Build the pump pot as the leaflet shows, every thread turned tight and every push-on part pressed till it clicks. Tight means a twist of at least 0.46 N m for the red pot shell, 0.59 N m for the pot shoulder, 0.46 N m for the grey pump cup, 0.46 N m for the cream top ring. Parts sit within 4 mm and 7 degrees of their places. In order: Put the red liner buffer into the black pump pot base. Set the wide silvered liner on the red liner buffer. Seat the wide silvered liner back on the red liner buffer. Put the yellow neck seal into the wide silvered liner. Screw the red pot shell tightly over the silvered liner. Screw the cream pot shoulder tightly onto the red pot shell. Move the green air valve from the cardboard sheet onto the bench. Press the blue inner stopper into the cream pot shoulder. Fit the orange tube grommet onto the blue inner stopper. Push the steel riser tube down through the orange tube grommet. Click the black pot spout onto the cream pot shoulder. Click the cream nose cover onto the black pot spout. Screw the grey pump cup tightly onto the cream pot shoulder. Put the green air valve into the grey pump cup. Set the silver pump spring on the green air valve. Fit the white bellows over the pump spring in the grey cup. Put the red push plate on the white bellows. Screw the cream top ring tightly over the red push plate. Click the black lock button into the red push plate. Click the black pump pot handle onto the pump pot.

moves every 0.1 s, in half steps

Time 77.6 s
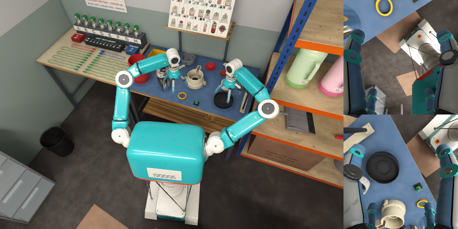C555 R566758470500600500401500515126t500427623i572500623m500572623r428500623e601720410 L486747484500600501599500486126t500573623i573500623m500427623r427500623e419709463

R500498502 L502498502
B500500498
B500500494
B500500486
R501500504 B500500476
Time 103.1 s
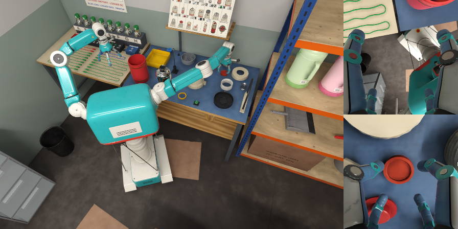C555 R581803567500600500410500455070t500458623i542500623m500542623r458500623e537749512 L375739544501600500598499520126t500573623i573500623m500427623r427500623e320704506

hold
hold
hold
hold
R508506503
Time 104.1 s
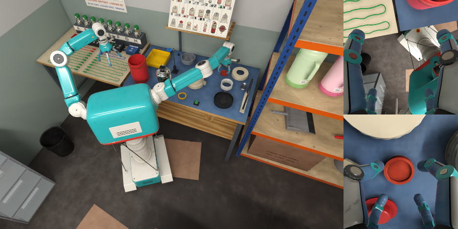C555 R581803567500600500411500455070t500458623i542500623m500542623r458500623e537749512 L375739544500600500598499520126t500573623i573500623m500427623r427500623e320704506

R511524504500488502500
R513542504498478500500t500501500i499500500m500499500r501500500
R511546504498482500500t500505499i494500499m500494499r506500499
R509538504500492502500t500503500i497500500m500497500r503500500
R510522502t500504499i494500499m500494499r506500499
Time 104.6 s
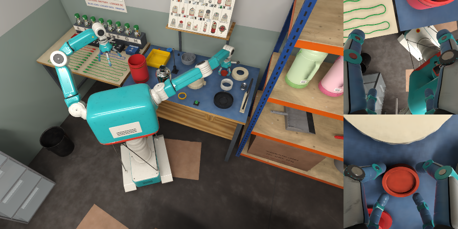C555 R582811567500600500417500445063t500462623i538500623m500538623r462500623e537751514 L375739544501600500598499520126t500573623i573500623m500427623r427500623e320704506

R508510501t500499500i501500500m500501500r499500500
Rt500499500i501500500m500501500r499500500
R508504503t500503500i496500500m500496500r504500500
hold
Rt500504500
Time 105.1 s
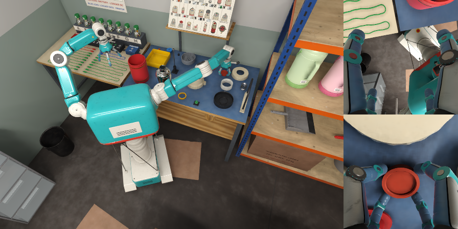C555 R582811567500600500417500445057t500465623i535500623m500535623r465500623e537752515 L375739544501600500598499520126t500573623i573500623m500427623r427500623e320704506

Rt500504500i495500500m500495500r505500500
Rt500504500i501500500m500501500r499500500
Rt500502499i496500499m500496499r504500499
Rt500505499i491500498m500490498r509500498
Rt500508498i485500496m500484496r515500496
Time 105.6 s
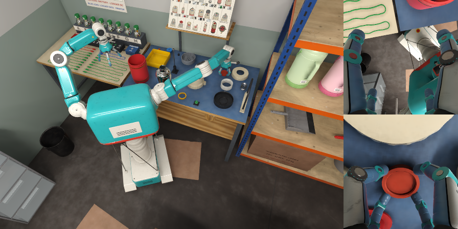C555 R582811567500600500416500445053t500466623i533500623m500533623r467500623e536752515 L375739544501600500598499520126t500573623i573500623m500427623r427500623e320704506

Rm500486496
hold
Rt500508498
Ri488500497r512500497
hold
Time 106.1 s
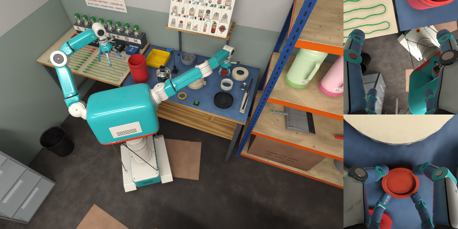C555 R582811567500600500417500445052t500467623i532500623m500532623r468500623e536752515 L375739544501600500598499520126t500573623i573500623m500427623r427500623e320704506

R508502501
R507488495500502500500
R508470487500506500500
R509458475500512502500
R510456465500516502500
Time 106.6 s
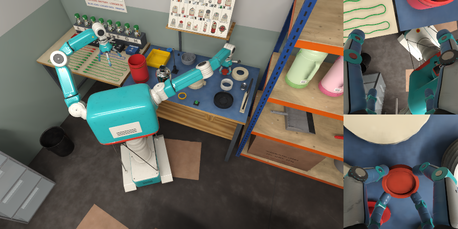C555 R583803563500600500413500450052t500467623i532500623m500532623r468500623e537749510 L375739544500600500598500520126t500573623i573500623m500427623r427500623e320704506

R514462456500514502500
R515468452500508502500
R518472448500504502500e513496431
R520476445
R521478443
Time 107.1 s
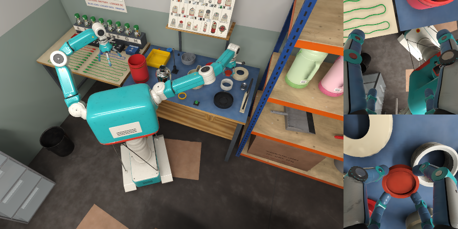C555 R586794549500600500410500456052t500467623i532500623m500532623r468500623e540747497 L375739544500600500598500520126t500573623i573500623m500427623r427500623e320704506

R516470446500498500500
R500450455500494500500
R482428464500492502500
R466410475500490500500
R453402487500490500500e488468463
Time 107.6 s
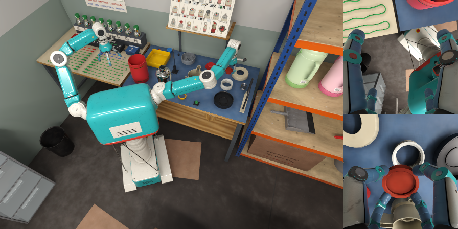C555 R581774539501600501414501450052t500467623i532500623m500532623r468500623e540745485 L375739544500600500598500520126t500573623i573500623m500427623r427500623e320704506

R450406497498490500500e484456477
R448416505498490502500e482456489
R458434507500494502500e483464491 L504500501
R470456507500496502500e485474491
R487478504
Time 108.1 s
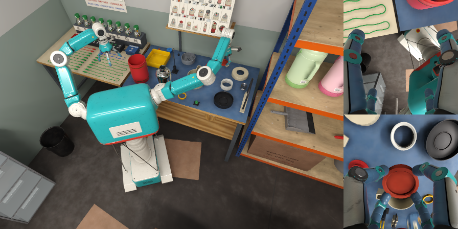C555 R569756539501600499417500444052t500467623i532500623m500532623r468500623e537736484 L375739544500600500598500520126t500573623i573500623m500427623r427500623e320704506

hold
hold
hold
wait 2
R504504503
R506504503
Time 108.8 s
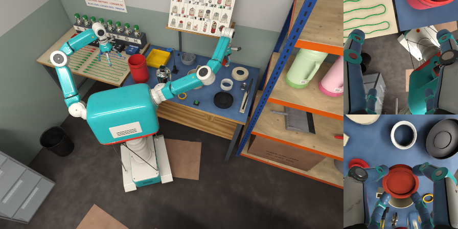C555 R569756539500600500417500444052t500467623i532500623m500532623r468500623e536736485 L375739544500600500598499520126t500573623i573500623m500427623r427500623e320704506

hold
hold
hold
R504500499 L504496501
R504494499502500500500e493478480 L504490499e470500499
R504484499e492464478 L504482499e469496502
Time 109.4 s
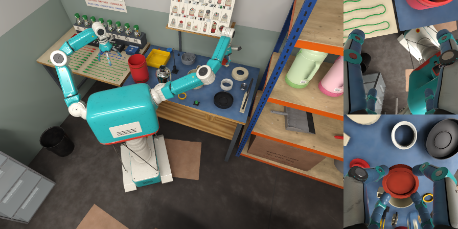C555 R569755539500600500417500445052t500467623i532500623m500532623r468500623e536735485 L375737544500600500598499520126t500573623i573500623m500427623r427500623e320704507

R502476498e491454480 L502474498e469486502
R504468501e493450482 L504466499e471478501
R506460501e493444482 L504458501502500500500e472472499
R504454501e493442484 L502452500e474468497
R504448501e492442488 L502446500e478468496
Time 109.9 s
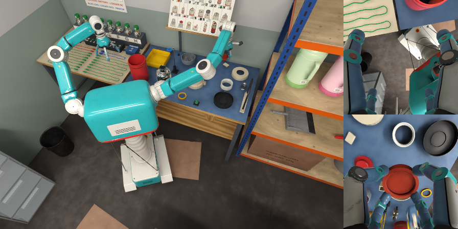C555 R569744539500600500417500445052t500467623i532500623m500532623r468500623e535722484 L375726543501600501598499520126t500573623i573500623m500427623r427500623e320697508

R504452501e494446487 L504452501e476468496
R504458501e497448483 L504456501e474466495
R506460501e495446483 L504458501e475464493
R506460501e495446483 L504458501e475466493
R504462501e495448481 L504462501e472466495
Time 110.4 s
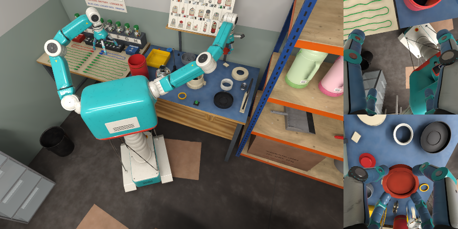C555 R569732539500600500417500445052t500467623i532500623m500532623r468500623e535710484 L375714543501600501598499520126t500573623i573500623m500427623r427500623e321688508

R504460501e495448481 L502460500e472466495
R504460501e495448483 L502460500e472466495
R506460501e497450485 L504458501e473466493
R506462503e497450483 L504460501e472466495
R506460503e495446483 L504458501e472464495
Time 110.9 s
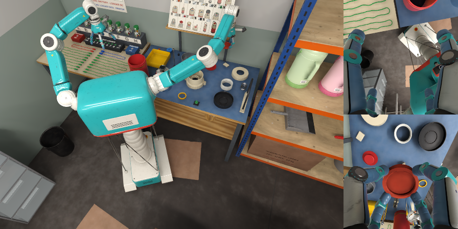C555 R569721539500600500417500445052t500467623i532500623m500532623r468500623e536699484 L375703543501600501598499520126t500573623i573500623m500427623r427500623e322678508

R506460501e495444481 L504458501e472464495
R506458501e495444483 L504458503e472464495
R504456503e495446483 L504458503e470464495
R504456503e495446483 L502456502e470464495
R506458501e495444483 L502458500e470464495
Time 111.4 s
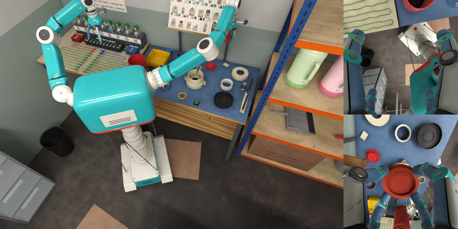C555 R569709539500600500417500445052t500467623i532500623m500532623r468500623e536687484 L375691544501600501598499520126t500573623i573500623m500427623r427500623e323667508

R506460501e493444482 L504460501e470466497
R506460503e493446482 L504460501e470466497
R506462503e495446483 L504462503e470466497
R506462503e493444482 L504460503e470466497
R506460503500498498500e493444482 L504460501e470466499
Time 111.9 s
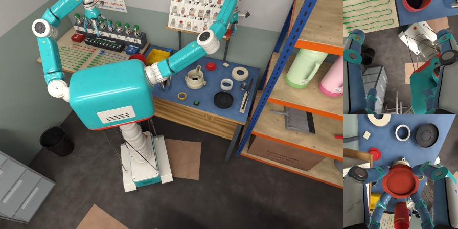C555 R569698539500600500417500445052t500467623i532500623m500532623r468500623e536675484 L375680544501600501598499520126t500573623i573500623m500427623r427500623e323657509

R506460503e493444482 L504460501e468468498
R506460503500500500500e493444484 L504462501e468468498
R508460503e491442484 L504462503e468468498
R508466503e491440482 L504466503e465470500
R506474503e490442476 L504474501e463476501
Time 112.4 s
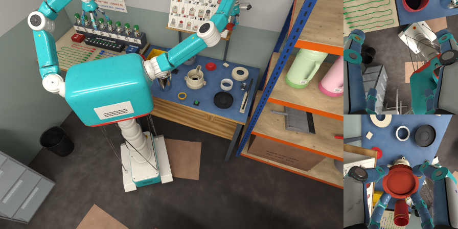C555 R569688539500600500417500444052t500467623i532500623m500532623r468500623e536664484 L375670544501600501598499520126t500573623i573500623m500427623r427500623e323648509

R506484503e490454478 L504484501e465488502
R506492503e489470482 Le467500500
hold
hold
hold
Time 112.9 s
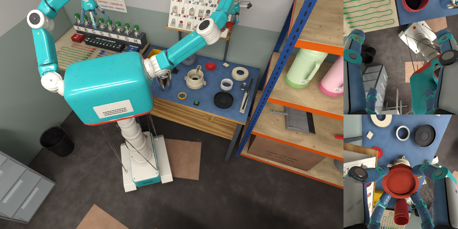C555 R569687540500600500417500444052t500467623i532500623m500532623r468500623e535660483 L375669544501600501598499520126t500573623i573500623m500427623r427500623e323647510

hold
L504498501
B500500494
B500500483
B500500468
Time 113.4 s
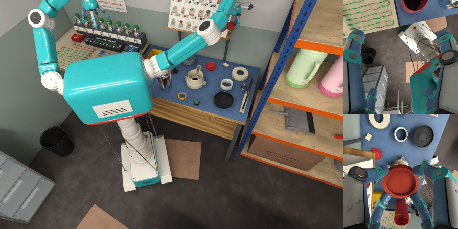C555 R571686535500600500415500447052t500467623i532500623m500532623r468500623e536660481 L377669545501600501598499517126t500573623i573500623m500427623r427500623e324647512

R509500496t500508497m500488497 L507498497 B500499454
R509500497 B500498443
L506500503498502502500 B500496435
L506500503 B500495429
R506498499 L506500501500500500500 B501494427
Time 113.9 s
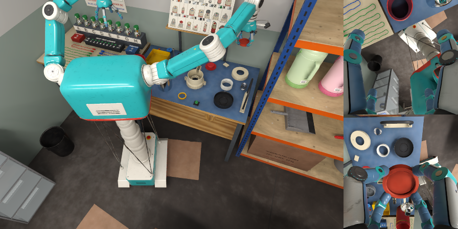C555 R583686493500600500405500468052t500468622i532500623m500532623r468500623e536660452 L397669547500600500600500494126t500573623i573500623m500427623r427500623e337647527

R506498499 B501491429
B500490433
B499488441
B498486451
R506500501 B497485463
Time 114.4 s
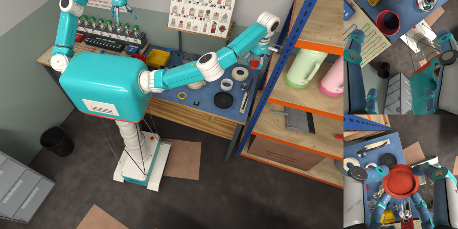C555 R586686452500600500401500490052t500468622i532500623m500532623r468500623e530660421 L417669547500600500596500472126t500573623i573500623m500427623r427500623e355647542

R508500503 B497483475
R508500503 B497482486
hold
L502498498
R506498499
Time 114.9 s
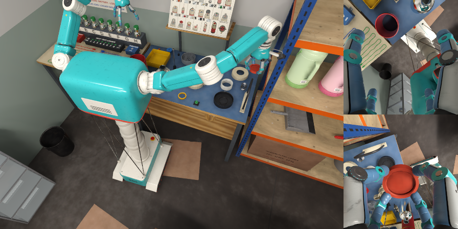C555 R586686447500600500400500493052t500468622i532500623m500532623r468500623e529660415 L419669547500600500595500469126t500573623i573500623m500427623r427500623e358647544

hold
hold
hold
hold
hold
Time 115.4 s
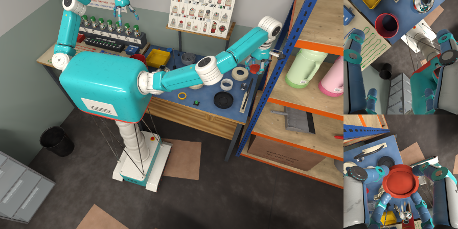C555 R586686447500600500400500493052t500468622i532500623m500532623r468500623e528660415 L420669547500600500595500469126t500573623i573500623m500427623r427500623e358647543

hold
R506522513500496500500 L504500499 B500500500
R506546532500492500500
R507568548500486502500
R508584556500480500500
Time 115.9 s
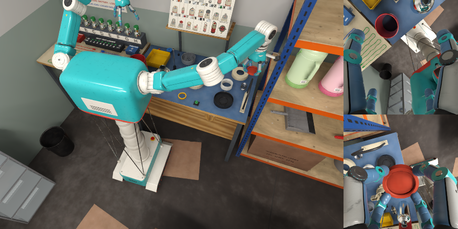C555 R586698455500600499401500485052t500468622i532500623m500532623r468500623e530662415 L420669547500600500595500468126t500573623i573500623m500427623r427500623e358647544

R503596560500474500500
R499598561502470500500
R494602558502468500500
R487604550500470500500
R482606543500474500500
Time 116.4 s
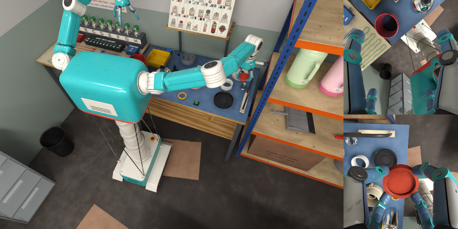C555 R583725470500600499409500459051t500468622i532500623m500532623r468500623e534668418 L420669547500600500595500468126t500573623i573500623m500427623r427500623e358647544

R482608541502478500500
R484610542502482500500
R485610540500484500500 L504500499
R485610540500484500500
R485610540502486500500
